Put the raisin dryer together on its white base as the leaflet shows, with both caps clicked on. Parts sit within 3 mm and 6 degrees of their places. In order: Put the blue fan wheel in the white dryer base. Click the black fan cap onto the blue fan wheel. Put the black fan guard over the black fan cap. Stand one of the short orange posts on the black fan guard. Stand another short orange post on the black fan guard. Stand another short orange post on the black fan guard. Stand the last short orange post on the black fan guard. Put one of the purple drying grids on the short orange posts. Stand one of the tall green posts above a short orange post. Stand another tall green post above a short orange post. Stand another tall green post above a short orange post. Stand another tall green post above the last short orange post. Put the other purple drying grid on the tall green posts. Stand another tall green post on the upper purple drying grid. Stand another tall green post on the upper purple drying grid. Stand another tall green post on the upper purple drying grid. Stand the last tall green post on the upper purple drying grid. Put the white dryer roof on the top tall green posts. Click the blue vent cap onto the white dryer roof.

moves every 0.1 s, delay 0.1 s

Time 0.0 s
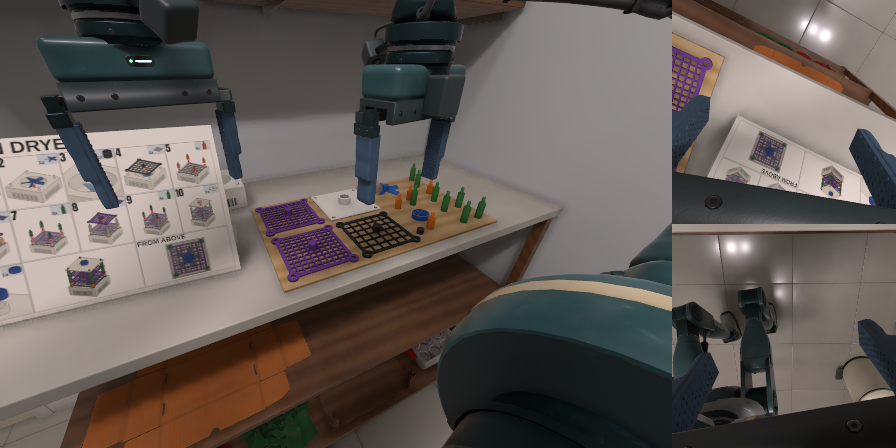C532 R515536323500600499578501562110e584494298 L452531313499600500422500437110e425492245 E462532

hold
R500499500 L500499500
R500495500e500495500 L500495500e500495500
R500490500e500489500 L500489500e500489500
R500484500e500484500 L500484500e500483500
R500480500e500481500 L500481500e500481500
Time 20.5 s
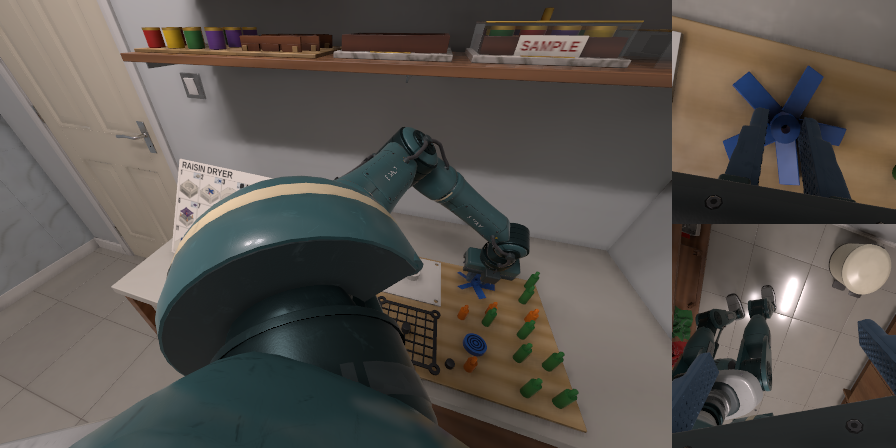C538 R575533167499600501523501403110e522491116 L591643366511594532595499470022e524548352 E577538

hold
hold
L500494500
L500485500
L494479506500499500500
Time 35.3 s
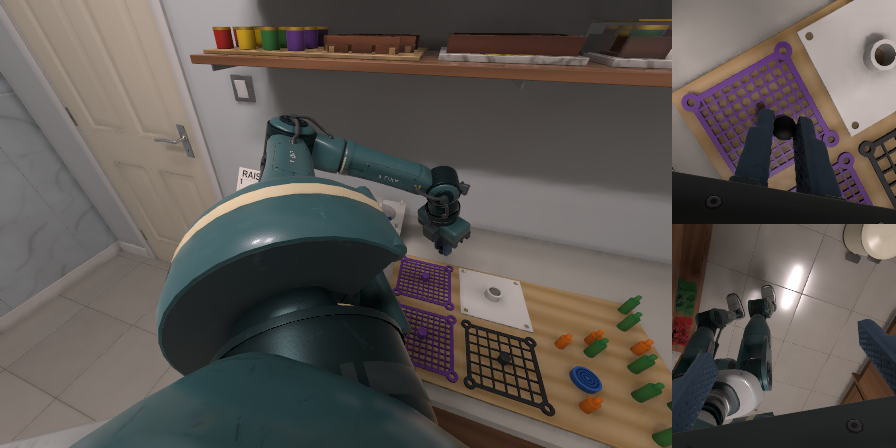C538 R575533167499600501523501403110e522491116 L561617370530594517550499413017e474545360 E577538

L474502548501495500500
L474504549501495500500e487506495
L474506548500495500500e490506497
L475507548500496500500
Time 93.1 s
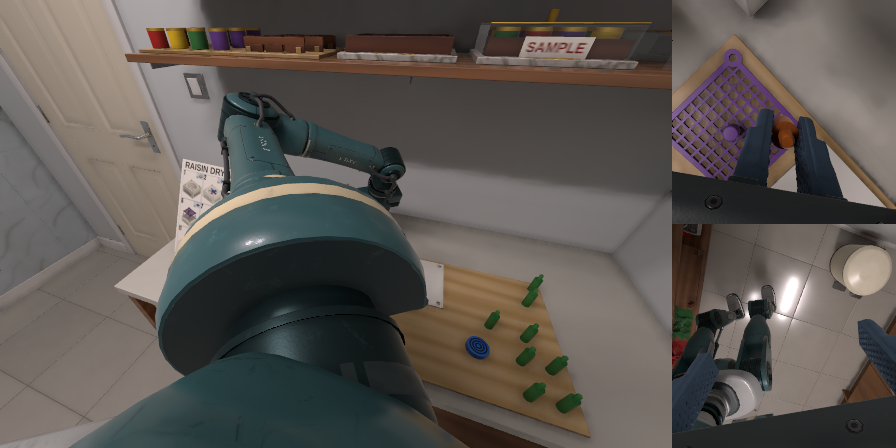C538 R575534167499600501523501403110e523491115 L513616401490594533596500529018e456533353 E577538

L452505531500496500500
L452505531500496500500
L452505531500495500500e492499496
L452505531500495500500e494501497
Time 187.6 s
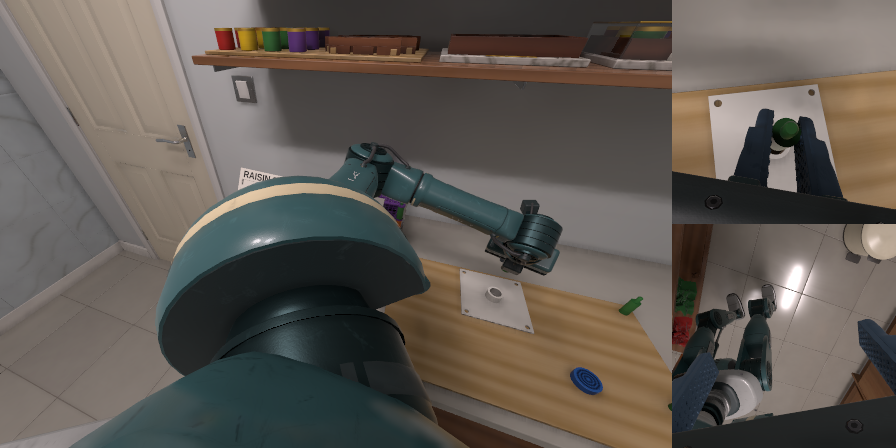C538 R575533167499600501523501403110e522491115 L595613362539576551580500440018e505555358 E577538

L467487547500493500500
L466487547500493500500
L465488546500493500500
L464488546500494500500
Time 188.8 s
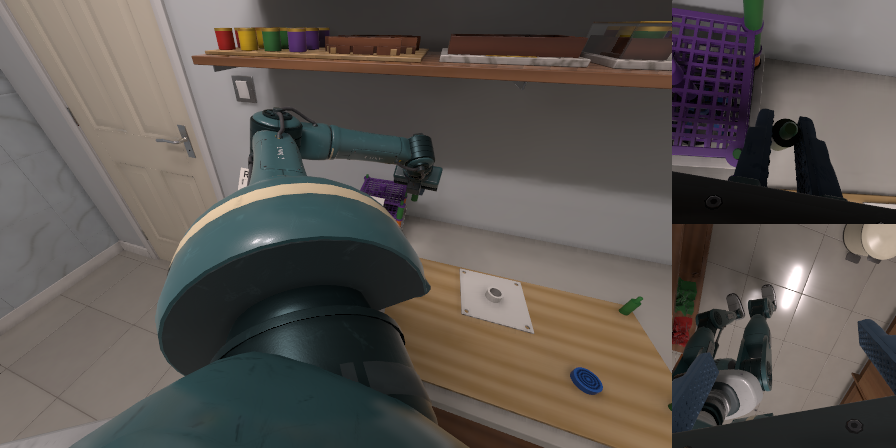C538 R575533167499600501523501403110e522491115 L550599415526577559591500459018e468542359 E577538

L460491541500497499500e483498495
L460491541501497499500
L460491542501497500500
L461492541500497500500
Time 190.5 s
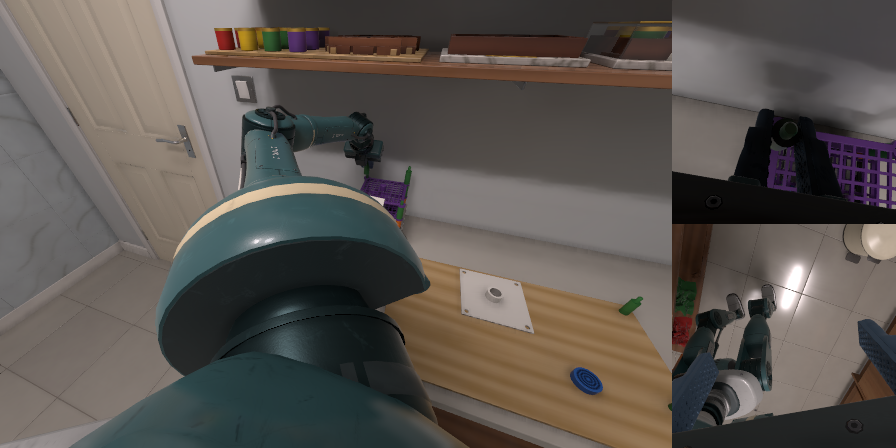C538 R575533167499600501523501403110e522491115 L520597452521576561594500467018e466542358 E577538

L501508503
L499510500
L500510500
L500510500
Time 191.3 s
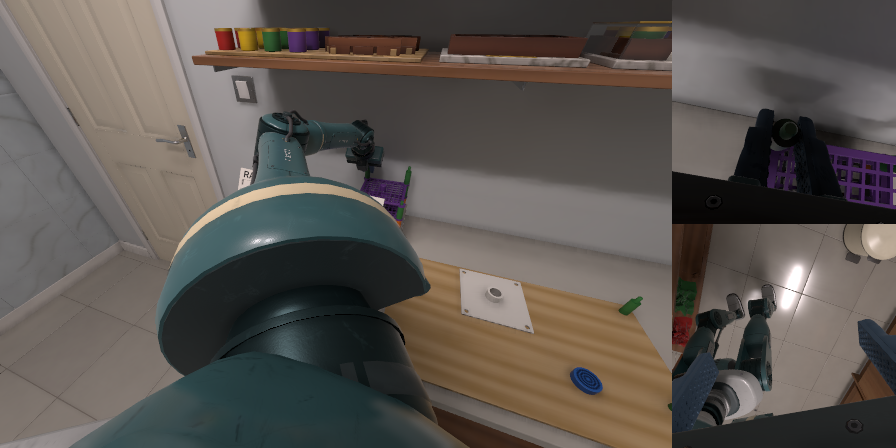C538 R575534167499600501523501403110e523491116 L521603455521576562594500467018e470544359 E577538

L500503500500500500514
hold
L500501500
hold
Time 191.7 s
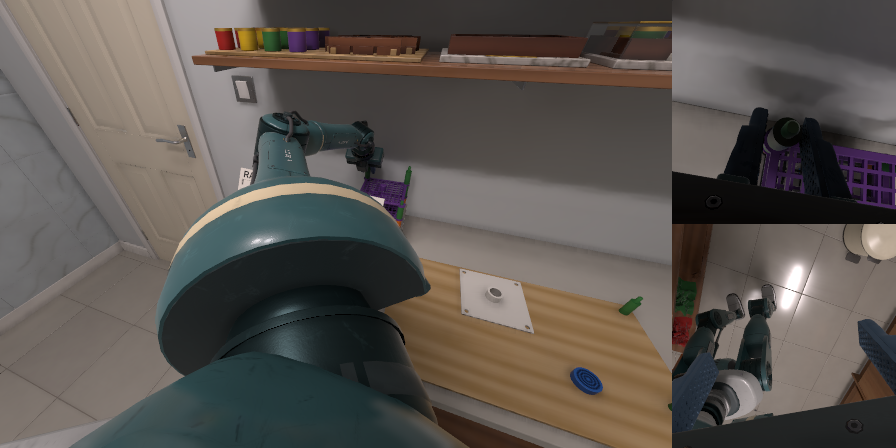C538 R575533167499600501523501403110e522491115 L521604454522576562594500467032e470544359 E577538

L500497500
L500489500
L500479500
L502467497500501500500
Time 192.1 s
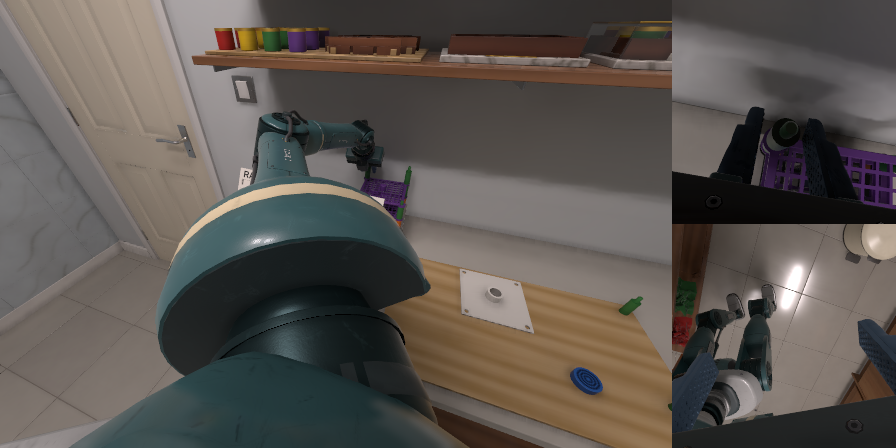C538 R575533167499600501523501403110e522491115 L521601454521576562595500467032e469543359 E577538

L507463491500502500500
L518474478500504500500
L528491465500506500500
L534504458500508500500
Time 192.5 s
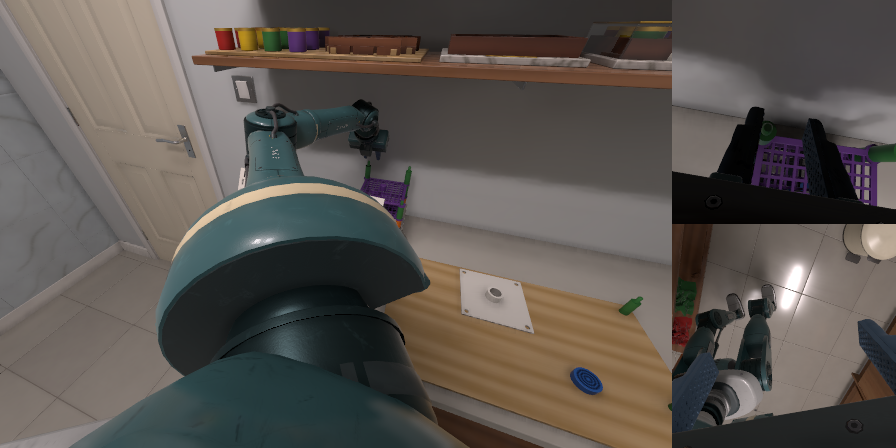C538 R575533167499600501523501403110e523491116 L526589448524576561593500463032e464541357 E577538

L536510456499508500500e494501499
L536512455499508500500e499503500
L537511455499509500500
L536512455500509500500
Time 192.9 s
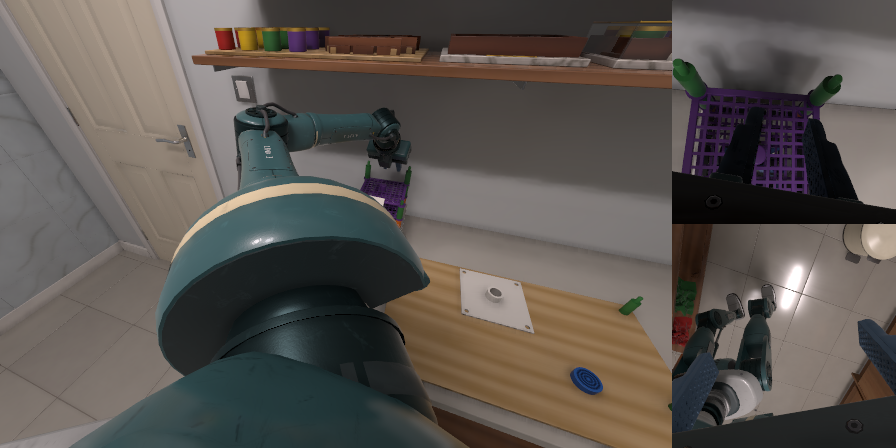C538 R575533167499600501523501403110e522491116 L541592430531576557588500453032e463541357 E577538

L537512455500508500500
L536512455499508500500
L536511455499509500500
L536511454500509500500
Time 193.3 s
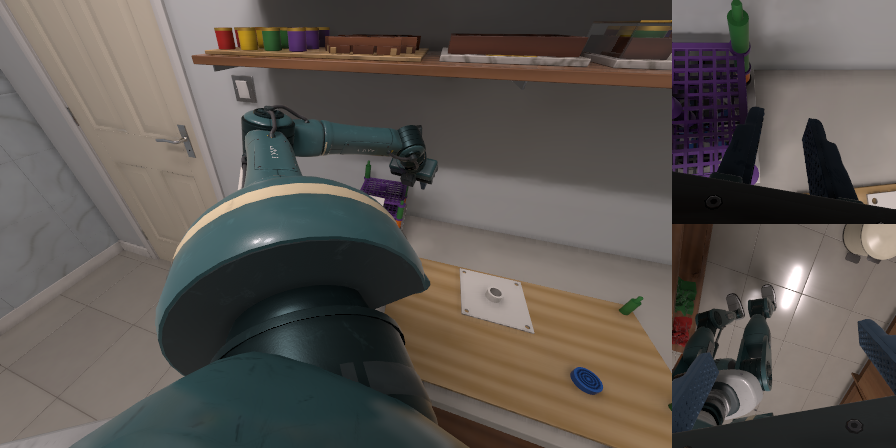C538 R575533167499600501523501403110e522491116 L557597411537576553582500443032e467542358 E577538

L536511455500508500500
L536512455500508500500
L536512455500508500500
L535511455500508500500
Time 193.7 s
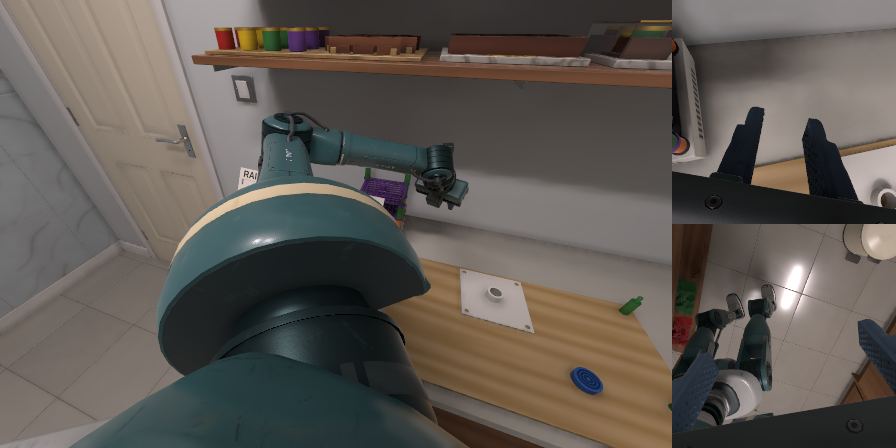C538 R575533167499600501523501403110e522491116 L570601395543576549575500434032e474545360 E577538

L536511455499509500500e531508503
L536511455500509501500
L536511455500508500500
L535512454500508500500
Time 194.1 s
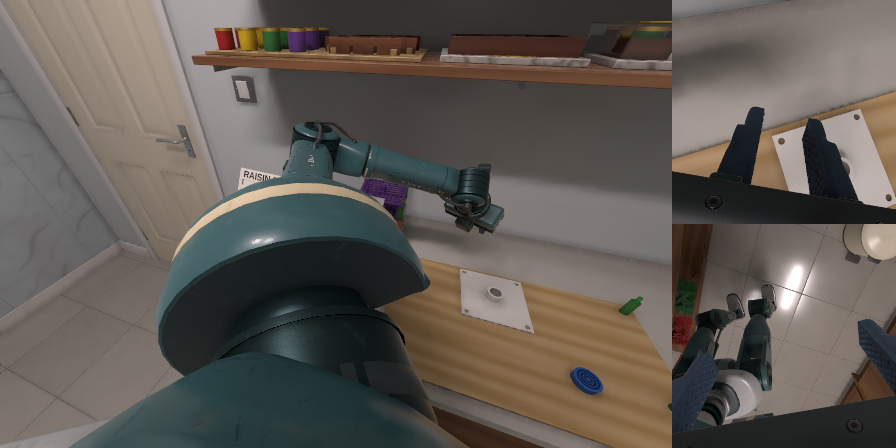C538 R575533167499600501523501403110e522491115 L587607374549576543566500425032e490550361 E577538

L536511455500508500500
L535511455500508500500
L535511454499509500500e537510491
L535511454500509500500e539509488
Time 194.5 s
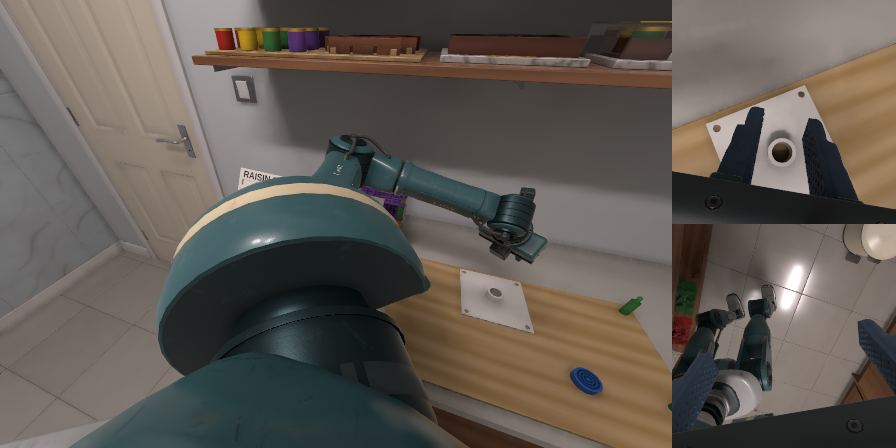C538 R575533167499600501523501403110e522491115 L600611358552576538558500419032e502554359 E577538

L536511455500508500500e540510485
L536512454500508500500e540511482
L535511455500508500500
L535510455500509500500
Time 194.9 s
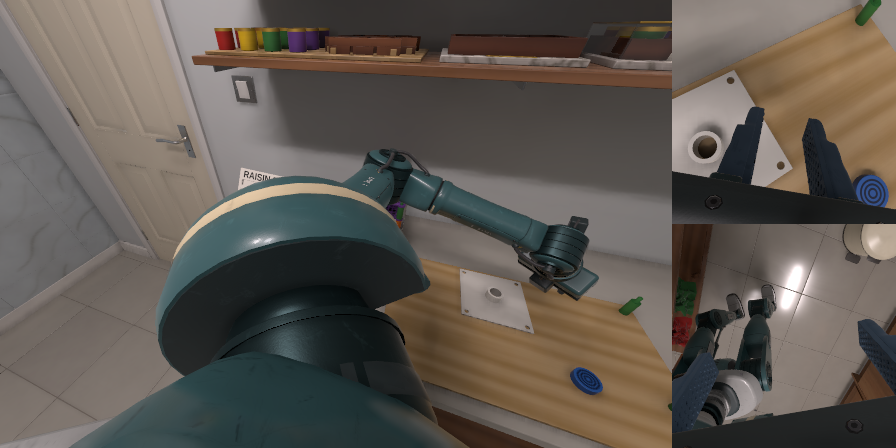C538 R575533167499600501523501403110e522491115 L616616339556577531548500412032e518558353 E577538

L535511454500509500500
L535511454500508499500
L535511453499508499500
L535511454499509500500e534506466
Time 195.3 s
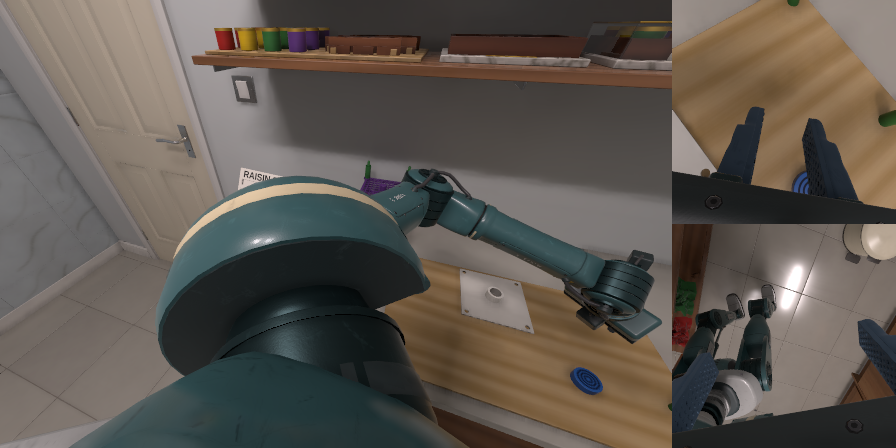C538 R575533167499600501523501403110e522491115 L633621318560576523535500406032e537565339 E577538

L535510455500509500500
L534509457500508500500
L530510460500507500500
L524507469500505499500
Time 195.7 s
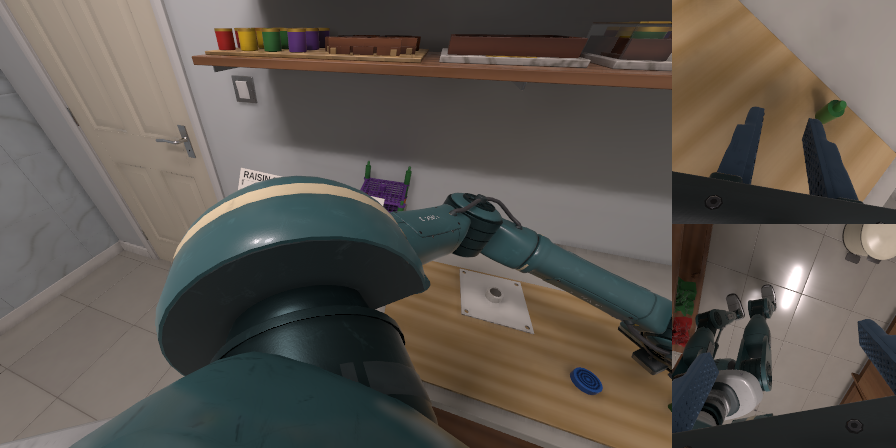C538 R575534167499600500523501403110e522491115 L646625301562577516525500403032e547566327 E577538

L517505479500504499500
L509502490
hold
L500500500
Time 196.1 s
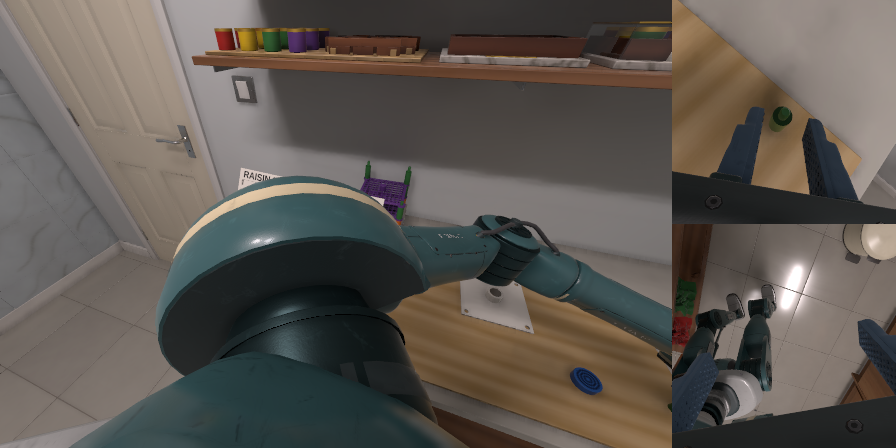C538 R575534167499600501523501403110e522491115 L653628292563577512519500402032e553568317 E577538

hold
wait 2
L504506501
L508512502
L511518502
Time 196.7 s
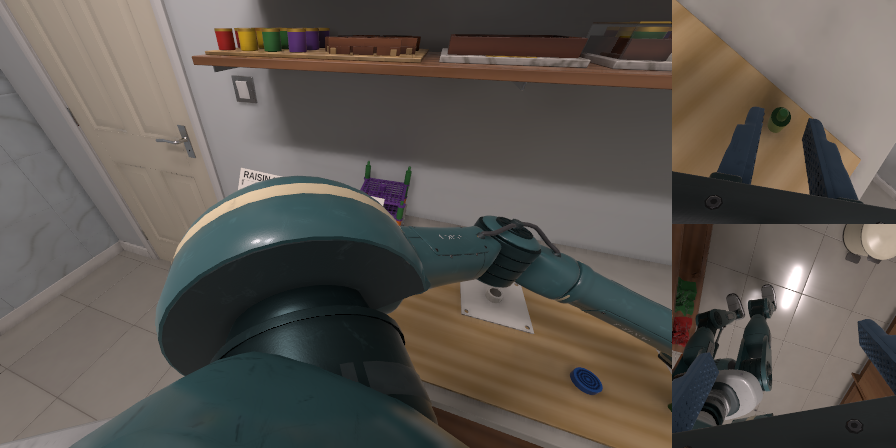C538 R575534167499600501523501403110e523491115 L654628292563577513520500402032e553568316 E577538

L512521502
L509521502
L505519501
L501516501
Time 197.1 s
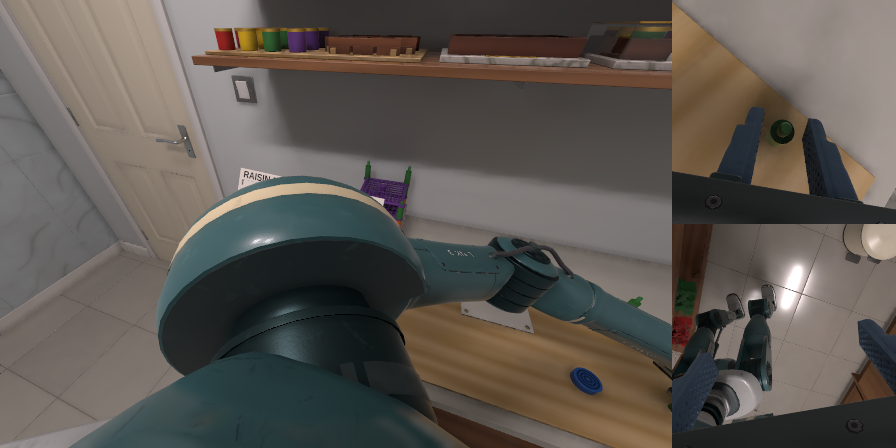C538 R575534167499600501523501403110e522491115 L658637293563577512519500402032e556573306 E577538

L500512500
L500507500
hold
hold
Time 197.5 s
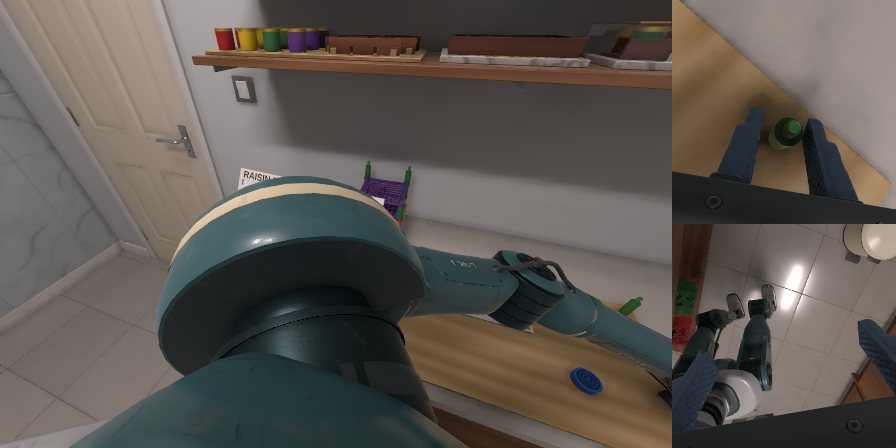C538 R575534167499600501523501403110e522491115 L659642293563577512519500402032e556574304 E577538

hold
L500500501500500500468
hold
hold
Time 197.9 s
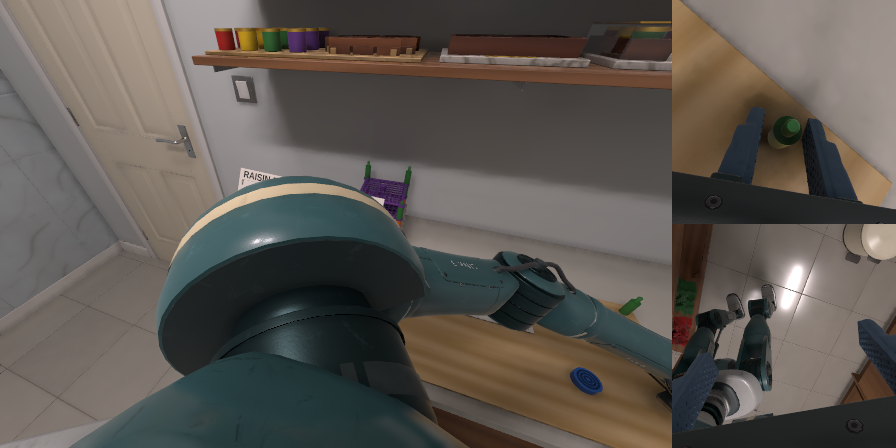C538 R575534167499600501523501403110e522491115 L659642293563577512519500402022e556574304 E577538

hold
hold
hold
L500495500
L499486501
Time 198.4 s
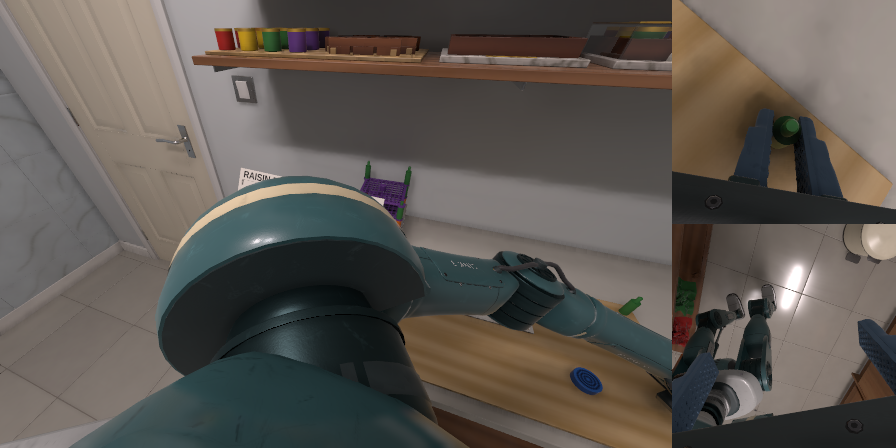C538 R575534167499600501523501403110e522491115 L659642293563577512519500402018e556574304 E577538

L492479508
L480477519
L470478530
L465478535
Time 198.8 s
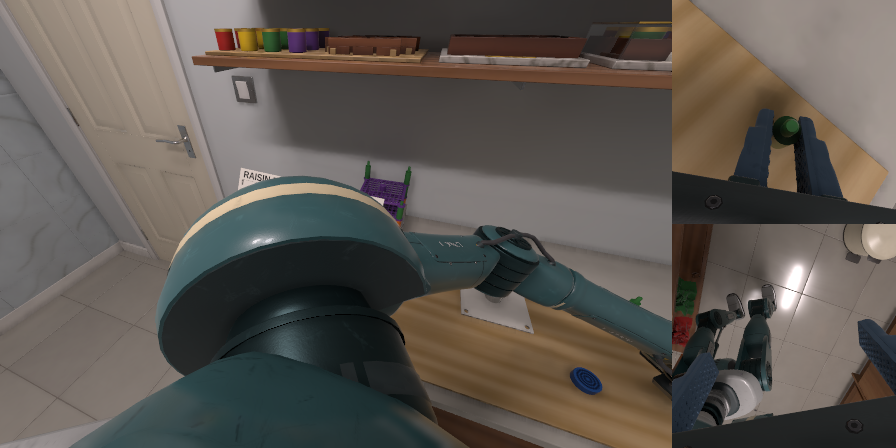C538 R575534167499600501523501403110e522491115 L651632300563576513519500402018e550570321 E577538

L464478535e469484551
L464478535e468482546
L464478536
L464478536
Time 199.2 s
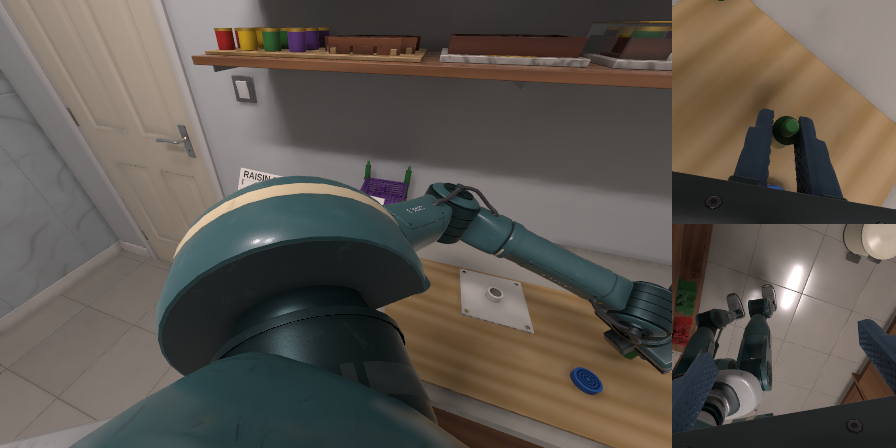C538 R575533167499600501523501403110e522491116 L636623314563576512519500402018e536563340 E577538

L464478536
L463478536
L463478535
L463478536
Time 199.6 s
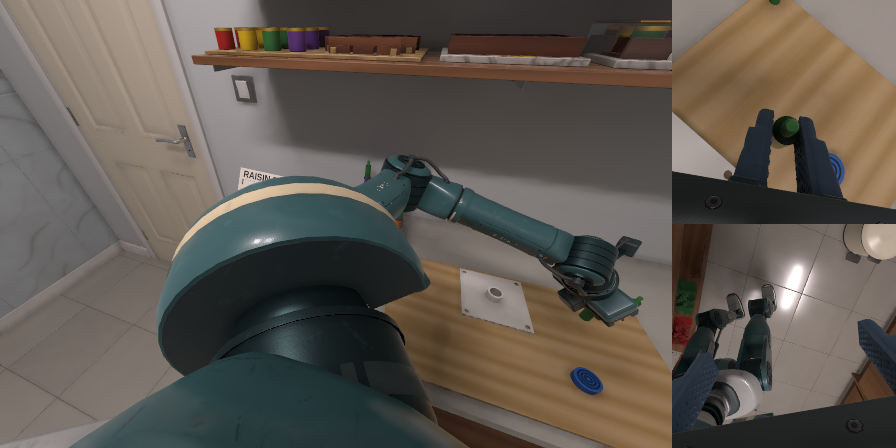C538 R575533167499600501523501403110e522491115 L621614328563576512519500402018e519558353 E577538

L463479537
L463481537
L463483537
L463485537
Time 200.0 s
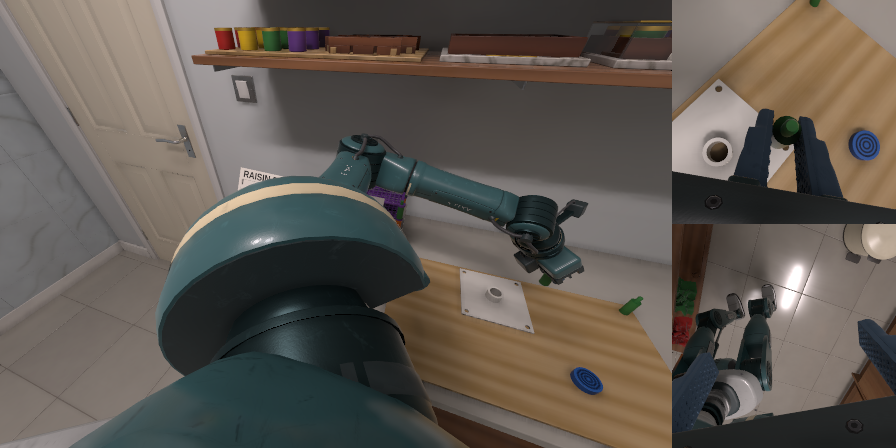C538 R575533167499600501523501403110e522491115 L605606344563577512519500402018e500552360 E577538

L462487537
L462489537
L461490538
L461492539
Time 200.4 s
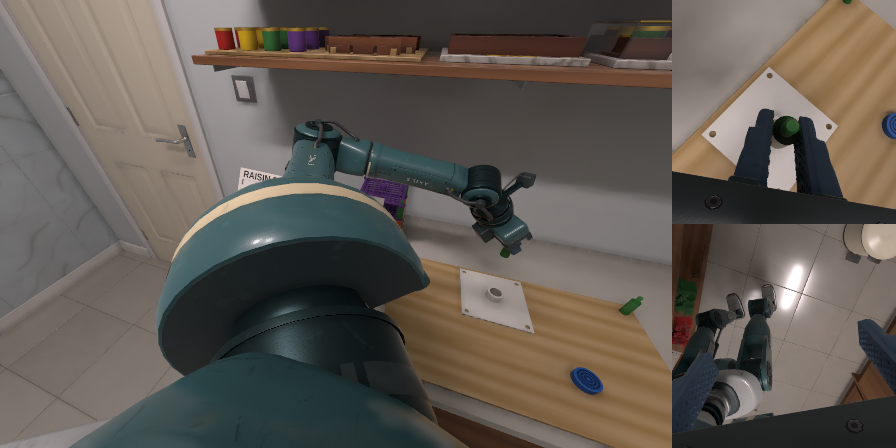C538 R575533167499600501523501403110e522491115 L591601357563577512519500402018e485548361 E577538

L461494538
L461496539
L461497539
L461498539e468494491
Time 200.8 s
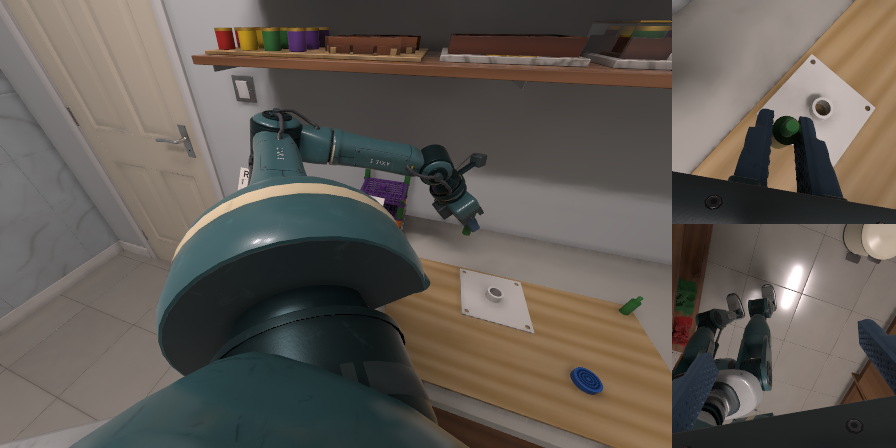C538 R575533167499600501523501403110e522491115 L572598375563577512519500402018e465542358 E577538

L461499538e471497490
L461498538e474498490
L460498539
L461498539
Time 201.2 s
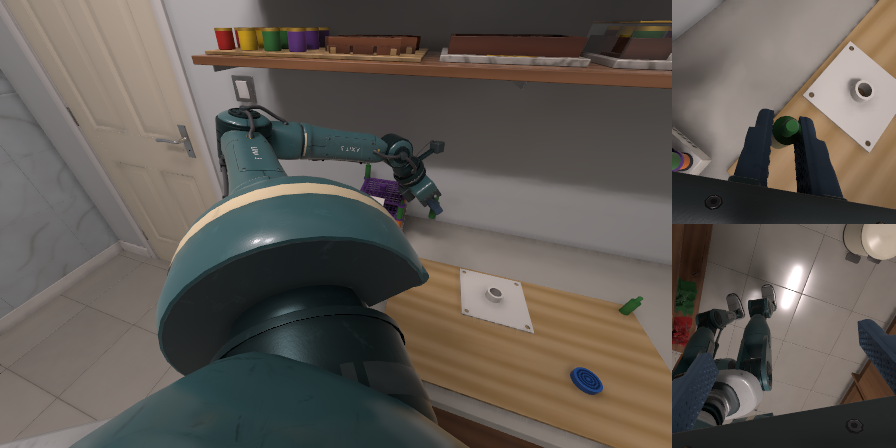C538 R575533167499600501523501403110e522491115 L557598389563577512520499402018e456541354 E577538

L462499538501500500500
L464499536
L470499530
L477499523
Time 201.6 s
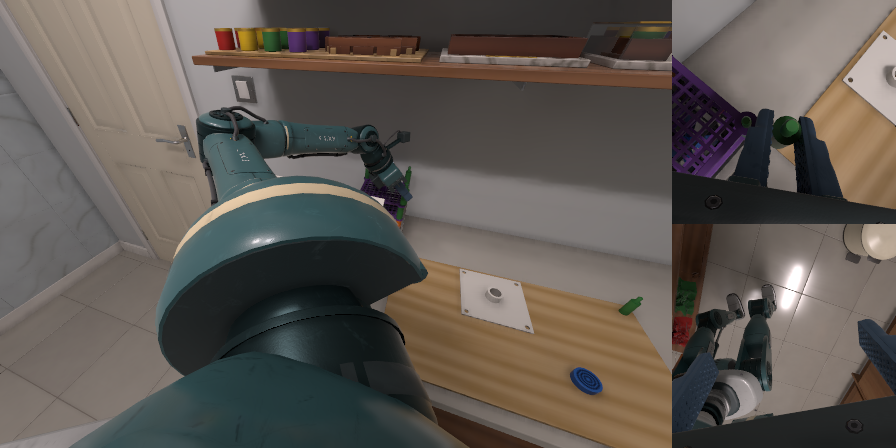C538 R575534167499600501523501403110e523491115 L540597405563577513520500402018e449541351 E577538

L486500513
L494500505
hold
hold
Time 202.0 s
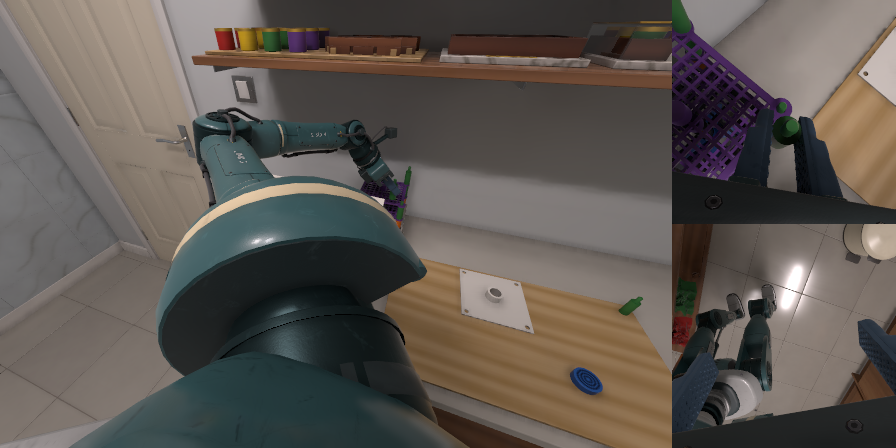C538 R575534167499600501523501403110e522491115 L536597408563577513520500402018e449541351 E577538

L509501502
L517501503
L521501503
L518502503
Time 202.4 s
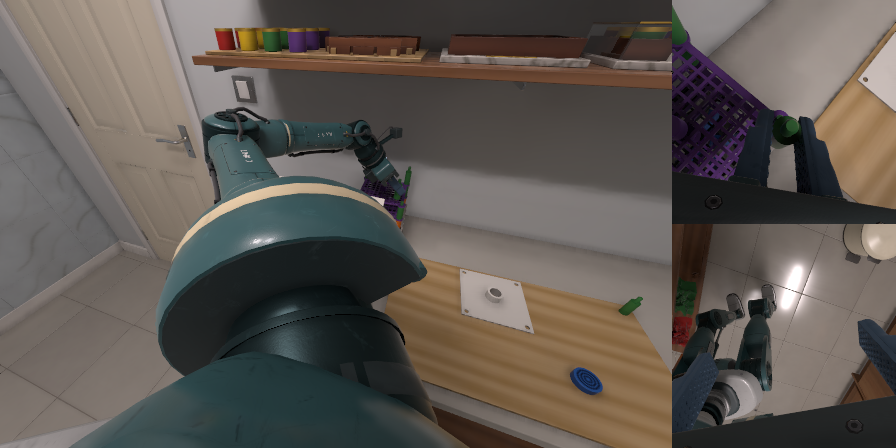C538 R575534167499600501523501403110e522491115 L542598409563577512519500402018e453542353 E577538

L510506502
L503509501
L500511500
L500510500e501505502
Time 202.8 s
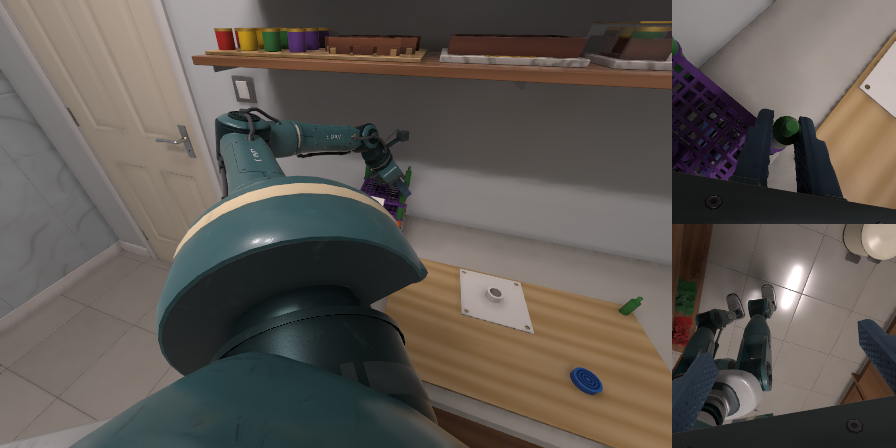C538 R575534167499600501523501403110e523491115 L544601410563577513520500402018e456542354 E577538

L500510500
L500509500
hold
L500502500
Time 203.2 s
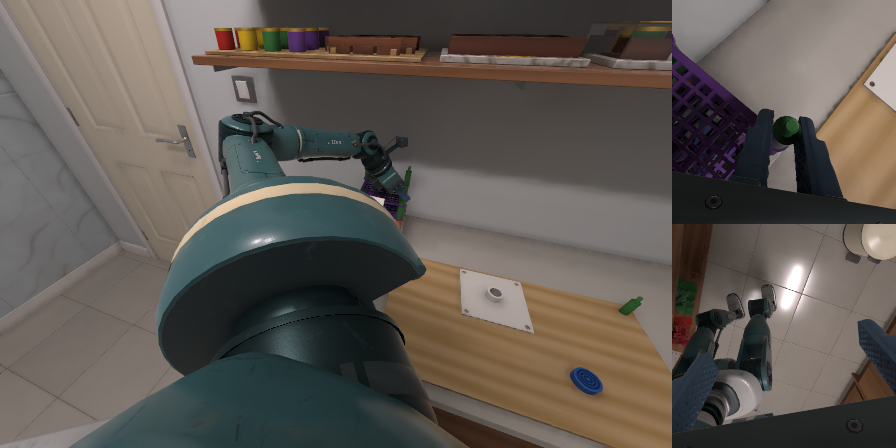C538 R575533167499600501523501403110e523491116 L545604410563577513520500402018e456543355 E577538

hold
hold
L500502500500500500514
hold
hold
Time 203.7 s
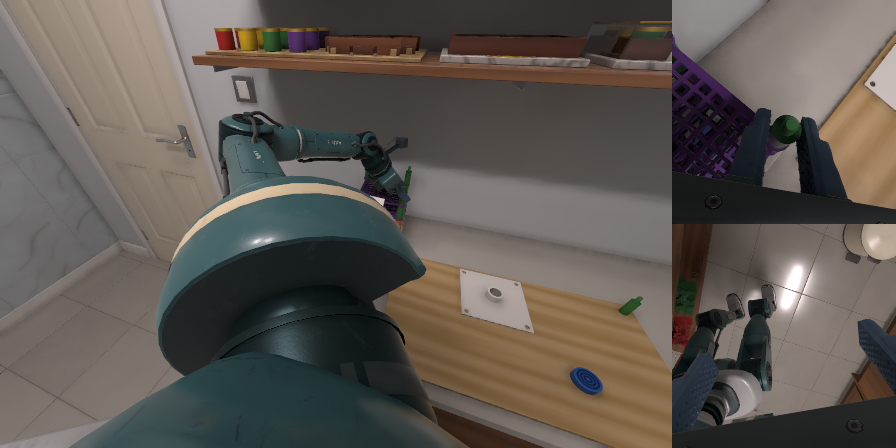C538 R575533167499600501523501403110e522491115 L545604410563577513520500402026e456543355 E577538

hold
L500494500
L500485500
L503476499
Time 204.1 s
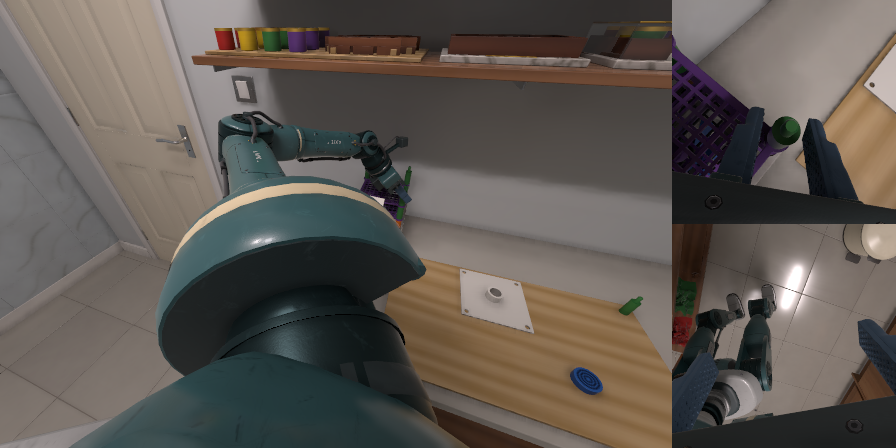C538 R575533167499600501523501403110e522491115 L544602410563577513520500402032e455543354 E577538

L509470497499499501500
L521476492499497503500
L536490486499494505500
L546501482499492505500
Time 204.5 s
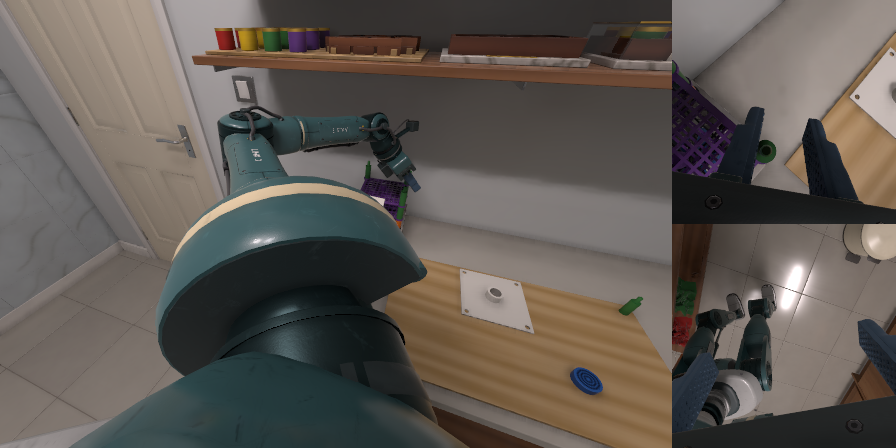C538 R575533167499600501523501403110e523491116 L553593407559579515524500403032e460542356 E577538

L549506480498492505500
L548508478498492504500
L547510477499493504500
L546513475499494504500
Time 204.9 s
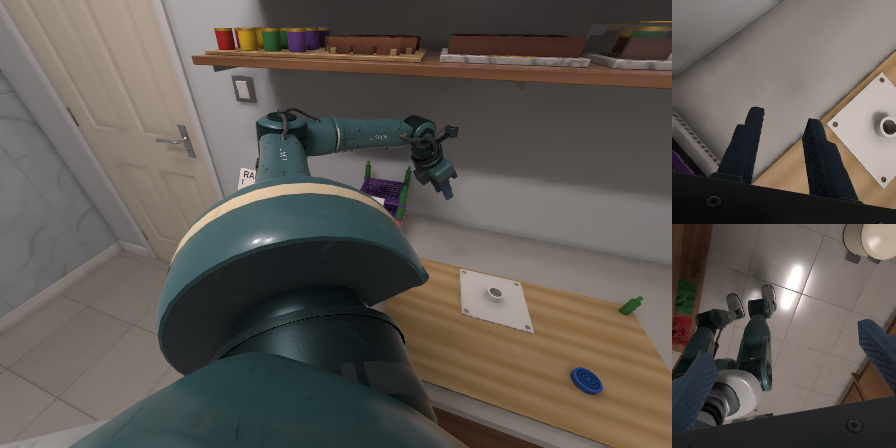C538 R575533167499600501523501403110e522491115 L571595400553583519534500406032e471544359 E577538

L544515474499495503500
L542517472499496502500
L541519471e538506499
L540521471500498501500
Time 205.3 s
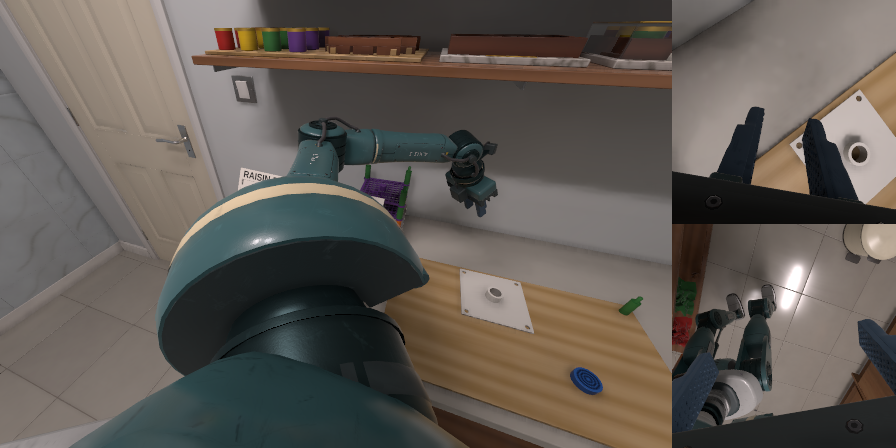C538 R575533167499600501523501403110e522491115 L591603387548585521540500408032e492548361 E577538

L540521470
L539522470499499501500
L538522470499498501500
L539522470
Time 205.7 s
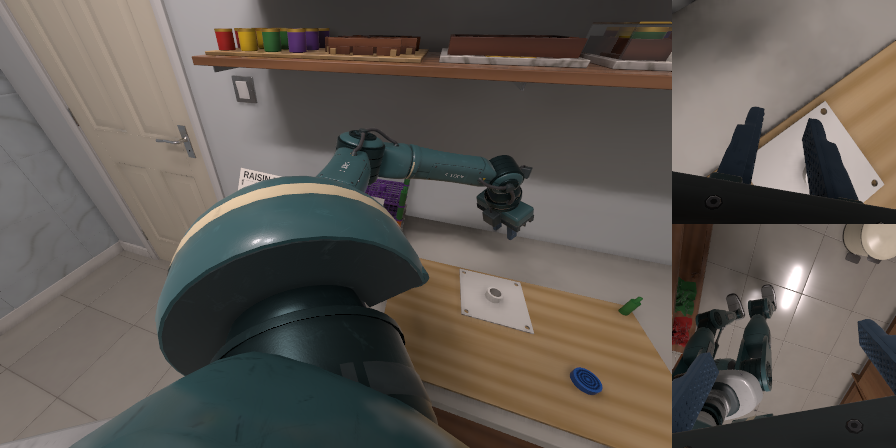C538 R575534167499600501523501403110e522491115 L606611377547586521541500409032e504551359 E577538

L539522470500498501500
L537521472
L534522473500499500500
L526522480500499500500
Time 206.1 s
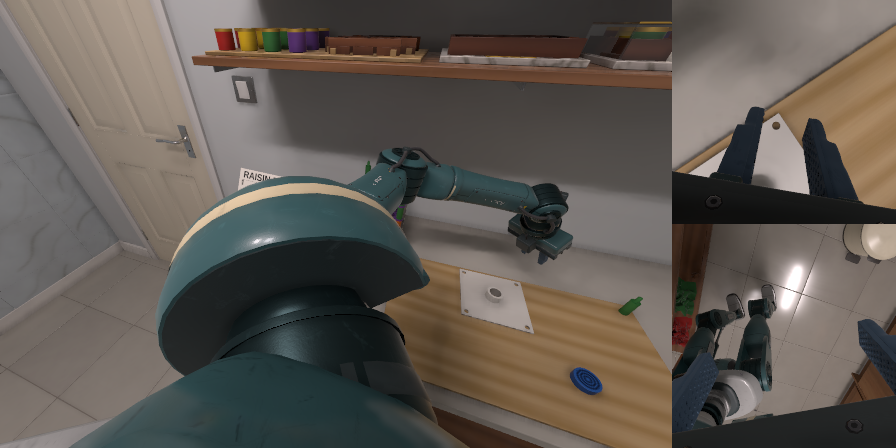C538 R575534167499600501523501403110e522491115 L622620365545587522543500410032e522556352 E577538

L515521489
L505516496
L501508499
hold
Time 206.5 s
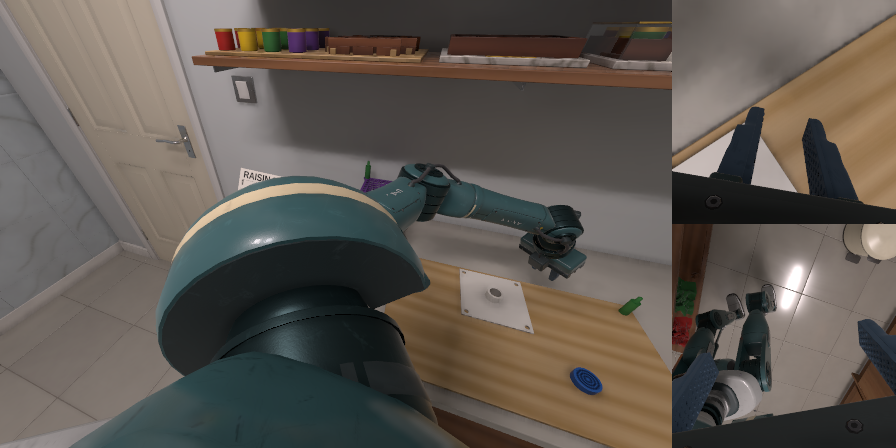C538 R575534167499600501523501403110e523491115 L628628360545587522544500410032e531561345 E577538

hold
B501500500
B506496500
B517489500
B530481499
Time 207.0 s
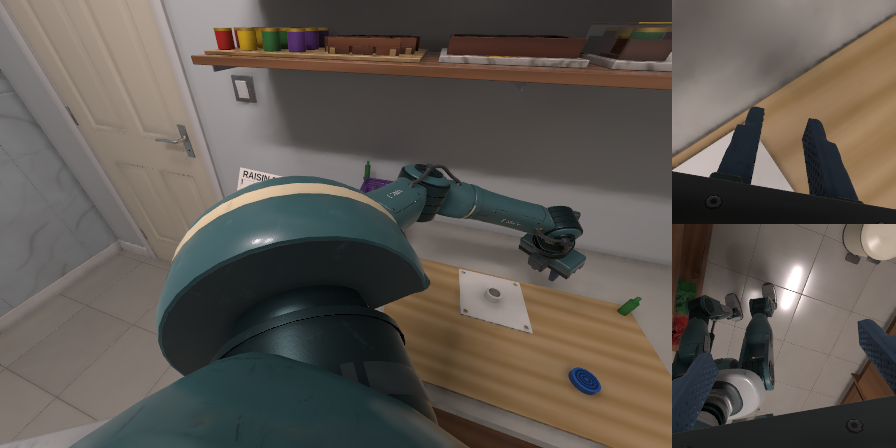C538 R575533167500600500523500403110e524491115 L628628360545586522544500410032e532561345 E577538

B541474499
B549470499
B553467499
L500500500 B553467499
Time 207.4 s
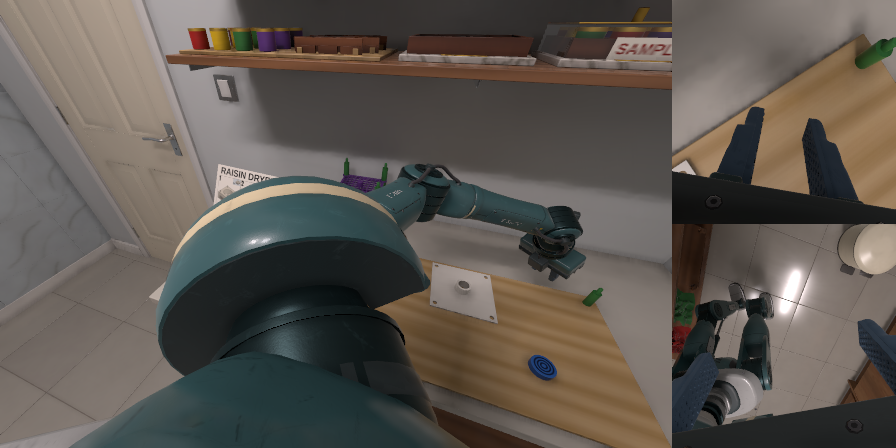C538 R575534167500600501523501403110e523491115 L628628360545586522544500410032e531561345 E577538

B548469499
B542474499
B533480499
B521487499
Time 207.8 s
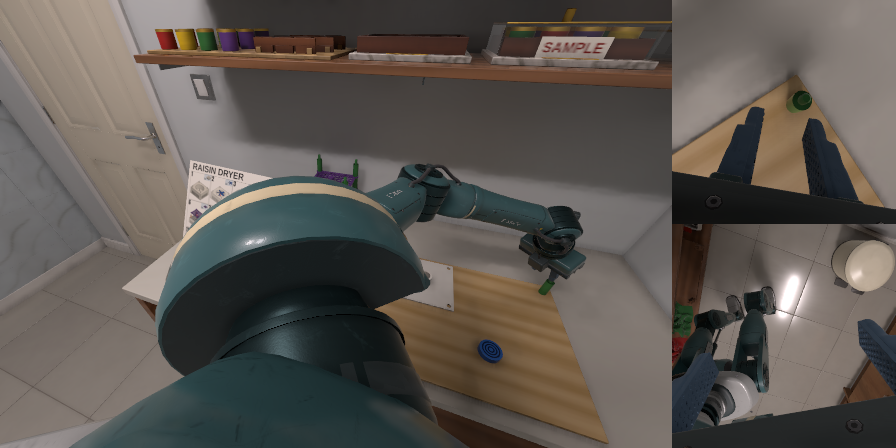C538 R575534167499600501523501403110e522491116 L627628361545587522544500410032e530561346 E577538

B509494500
hold
hold
hold
